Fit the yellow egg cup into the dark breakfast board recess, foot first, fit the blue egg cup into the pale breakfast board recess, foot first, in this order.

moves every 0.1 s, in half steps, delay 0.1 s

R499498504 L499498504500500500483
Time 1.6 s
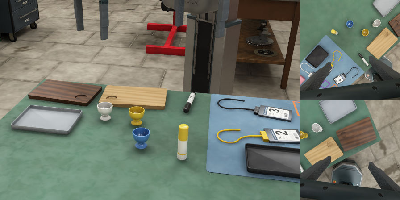C526 R453588564500600500431500573128e419515642 L535564496500600500431500572128e616511518

R497498506 L487510504
R492498511 L467530508500500500467
R485498518 L442556510
R474498529 L420578511500500500483
R462498541 L407594514
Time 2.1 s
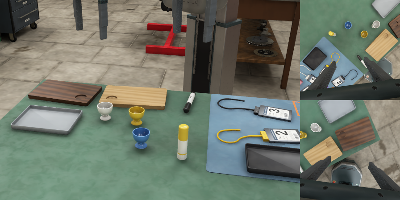C526 R452588565500600500431500573128e418515643 L530568496500600500431500572095e612511517

R455498550 L401602515e408518479
R448498557 L403606515
R445498563 L405608513
R443498565 L409612514
R443498565 L412614512
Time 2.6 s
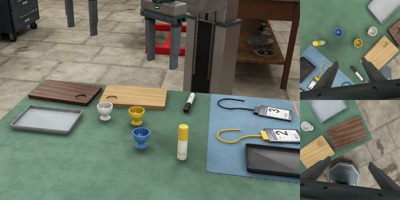C526 R442588576500600500431500573128e411516654 L509591499501600501431500572078e595515513

R447498559 L420618511e408550491
R452498552 L430622511e416554495
R464498542 L447612507e434554497
R474498531 L467594506e448546499
R485500520e494498515 L481564504e470534500
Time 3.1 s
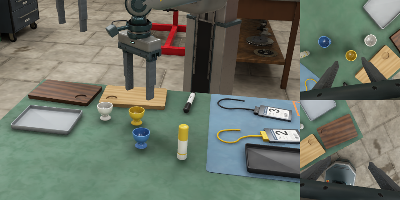C526 R433588585500600500431500573128e405516666 L495613501501600501431500572078e577525511

L494534503
hold
hold
hold
L500498502
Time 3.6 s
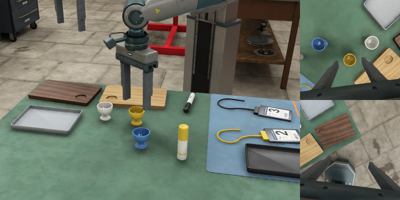C526 R431588588500600500431500573128e404516669 L493622501500600500431500572078e574529511

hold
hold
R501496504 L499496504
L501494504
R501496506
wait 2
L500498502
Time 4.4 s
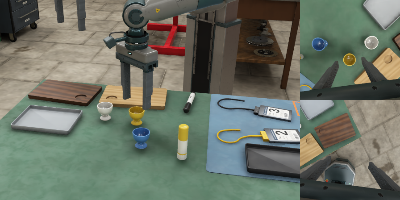C526 R431588588500600500431500573128e404516669 L493622501500600500431500572078e574529511

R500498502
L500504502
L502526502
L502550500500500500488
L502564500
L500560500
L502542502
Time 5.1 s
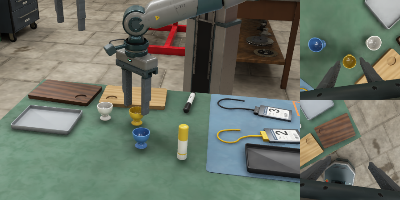C526 R431588588500600500431500573128e404516669 L493628501500600501431500572066e573533511

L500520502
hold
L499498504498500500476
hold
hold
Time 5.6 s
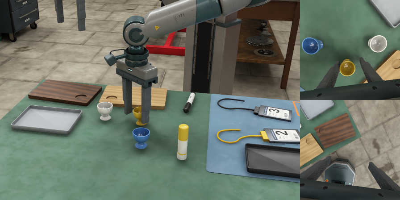C526 R431588588500600500431500573128e404516669 L493633501500600500431500572064e572536511

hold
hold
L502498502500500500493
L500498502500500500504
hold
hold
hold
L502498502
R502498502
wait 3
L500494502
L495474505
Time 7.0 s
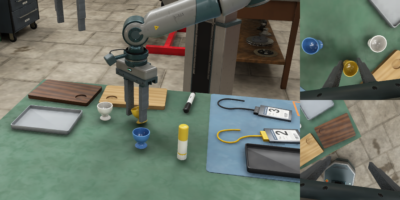C526 R431588588500600500431500573128e404516669 L493633501500600500431500572047e572536511

L486450512e490474503
L466426528e471460506
L443418545
L421422558
L408434568
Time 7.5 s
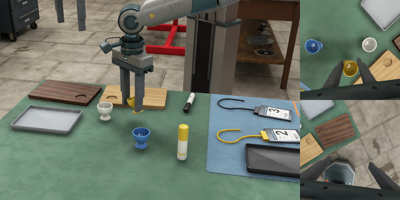C526 R431588588500600500431500573128e404516669 L489624504500600500431500572047e570530512

L399450573e402476525
L395462576
L392474578
L392484580500500502500
L392494580e387508545
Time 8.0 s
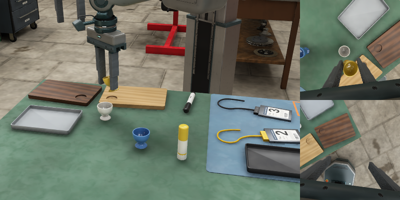C526 R431588588500600500431500573128e404516669 L471615516501600500431501572047e551525517

L392504578e386512551
L399522573e390524554
L412536567e402534551
L439546548
L466544528
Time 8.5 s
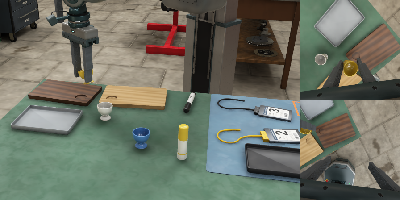C526 R431588588500600500431500573128e404516669 L449616532501600500431500572047e530528527

L486532512
hold
hold
hold
hold
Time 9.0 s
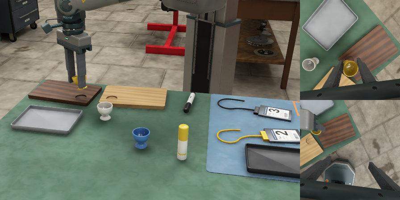C526 R431588588500600500431500573128e404516669 L443623537500600500431500572047e525532529

hold
hold
L504498501
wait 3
L500506500507500507500
L498514502514500516500
L498522502521500523500
L495524503523500527500
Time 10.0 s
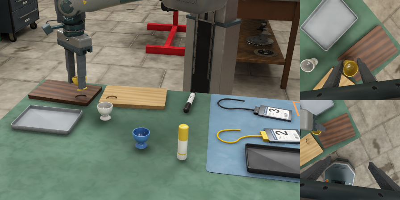C526 R431588588500600500431500573128e404516669 L443624537497600503431496572047e527534528

L495522503521500525500
L495516503515500520500
L498508502510500514500
hold
hold
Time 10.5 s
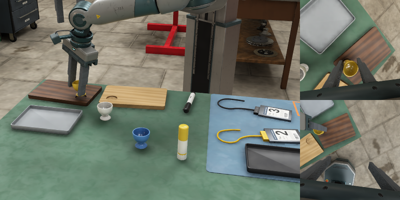C526 R431588588500600500431500573128e404516669 L441628537482597516433476570047e536541522

hold
L502498502
L501502504
L501506504
L501510504
L500512502
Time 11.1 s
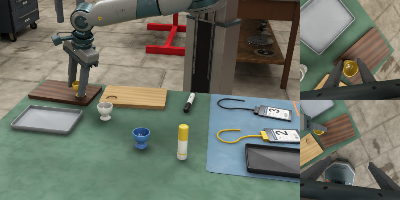C526 R431588588500600500431500573128e404516669 L441629537481597517433475570047e537542522

L500510502
L502508502e489506505
Le489498505
L502500502
hold
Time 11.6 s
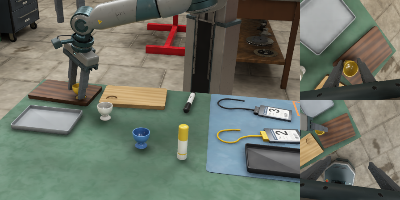C526 R431588588500600500431500573128e404516669 L441631537481597517433475570047e537543522

hold
hold
L502500502500500500515
hold
hold
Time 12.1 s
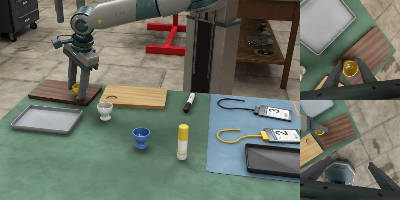C526 R431588588500600500431500573128e404515669 L441632537481597517433475570062e536542523

hold
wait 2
L506472497500500500505
L514446488498500500516
L533426466
L554424443496500497500
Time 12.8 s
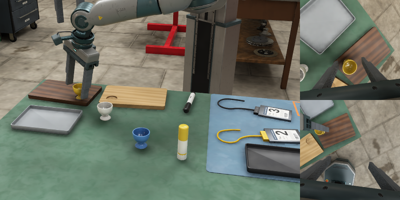C526 R431588588500600500431500573128e404515669 L442627536481597516434475570078e537541522

L574434417495500493500
L586448403493500491500e558468478
L594462392493500491500e562472478
L596474388491500491500
L598482386491500489500
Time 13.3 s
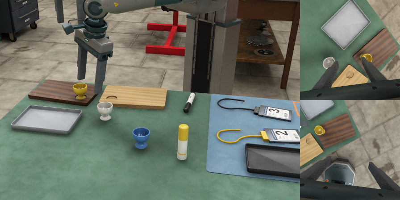C526 R431588588500600500431500573128e404516669 L457616518485598512433481571078e550533517

L598488386491500489500
L599494384491500489500e546498488
L597498384491500491500e544498490
L599504384491500489500e539500493
L596510386491500489500e529510494
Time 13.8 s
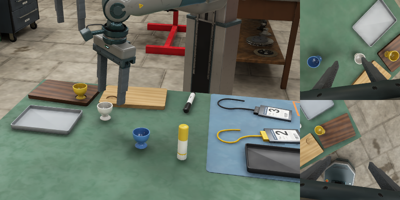C526 R431588588500600500431500573128e404516669 L477615494491599507432489572078e562531513

L596518388491500489500e523516495
L591526395491500491500e521516497
L576530414491500491500e508522497
L557530437491500493500e500522498
L533522464e492518499
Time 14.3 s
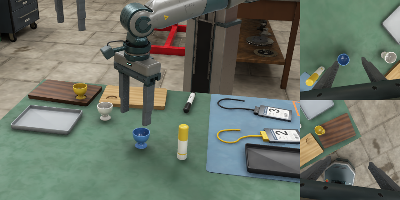C526 R431588588500600500431500573128e404516669 L494619473498600502431497573078e569533512

hold
hold
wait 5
L499496504
hold
L499496504
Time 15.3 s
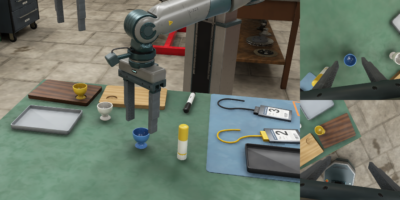C526 R431588588500600500431500573128e404516669 L497622469500600500431500573078e570535512

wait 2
L501522504
L501546504
L501564504
L499562504
L500542502
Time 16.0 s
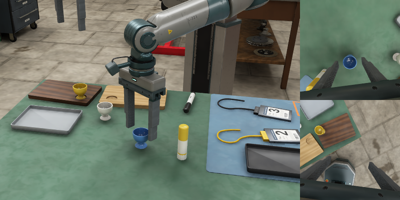C526 R431588588500600500431500573128e404516669 L497629470500600500431500573078e569538512

hold
L501504504
hold
hold
hold
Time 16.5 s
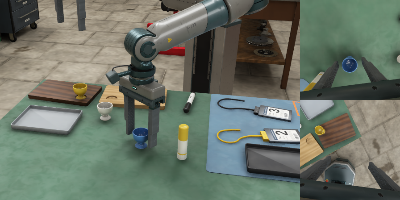C526 R431588588500600500431500573128e404516669 L497633470500600500431500573078e568541512

L500498502500500500464
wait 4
L502496502500500500494
hold
hold
hold
L496472514
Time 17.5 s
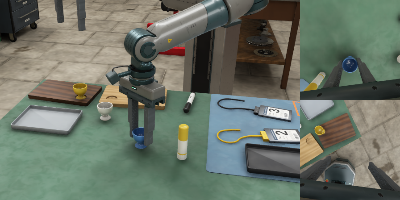C526 R431588588500600500431500573128e404516669 L497633470500600500431500573046e568541512

L490448529e498468498
L478430560
L465426590
L456436613
L453448625e483462504
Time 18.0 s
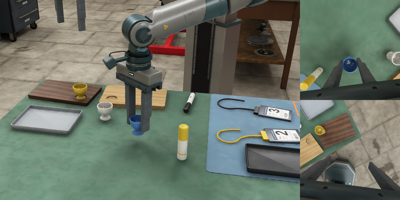C526 R431588588500600500431500573128e404516669 L494625477499600499431500573046e570535512

L450460632
L449468634
L449478638
L447484638
L447494638e438490514
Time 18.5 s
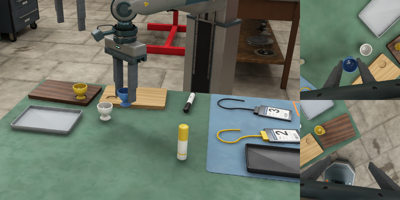C526 R431588588500600500431500573128e404516669 L484617503500600499431500573046e567528512

L447500636e429494517
L450510630e429496519
L456520617
L468530586
L481536554
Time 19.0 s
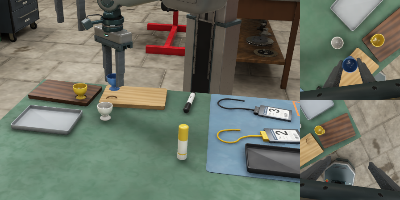C526 R431588588500600500431500573128e404516669 L474618529500600499431500573046e555527516

L492528527
hold
hold
hold
hold
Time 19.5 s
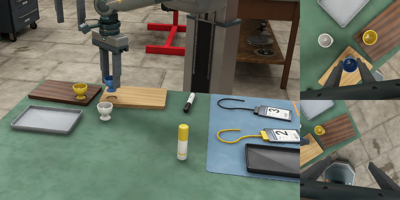C526 R431588588500600500431500573128e404516669 L471623536500600500431500573046e550529517

hold
hold
L502498500
hold
L502498500
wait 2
L502510500
L502522500
L502530500
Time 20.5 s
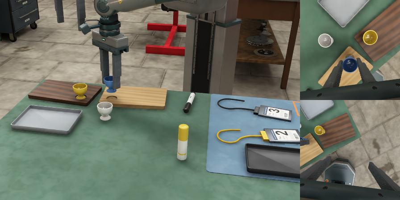C526 R431588588500600500431500573128e404516669 L471624536500600500431500573046e551530517

L502532502
L502528502
L502520502
L502514502
L502510502
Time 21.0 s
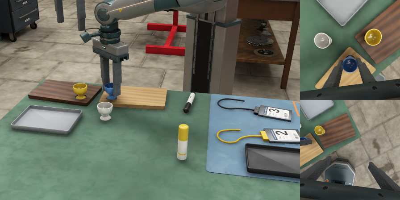C526 R431588588500600500431500573128e404516669 L471630535500600500431500573046e550534517

L502508502
L500506502
hold
hold
L502500502500500500531
hold
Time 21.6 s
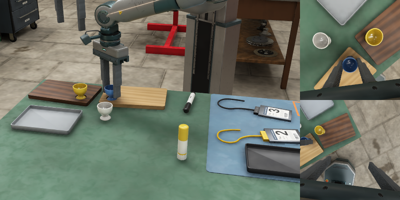C526 R431588588500600500431500573128e404516669 L471631536500600500431500573046e550535517

hold
hold
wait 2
L500474500
L500448500e500466502
L500416500e506452501
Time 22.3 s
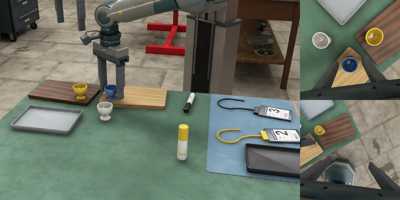C526 R431588588500600500431500573128e404516669 L471631536500600500431500573077e550535517

L502396502e510442501
L502386502e508442503
L502388502
L502402502
L502422502
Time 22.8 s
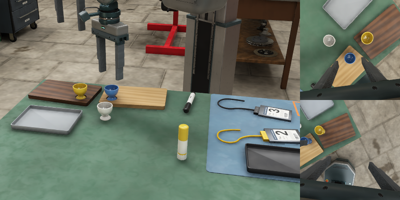C526 R431588588500600500431500573128e404516669 L471614535499600500431500573077e552523517

L502450502
hold
L502488502
hold
hold
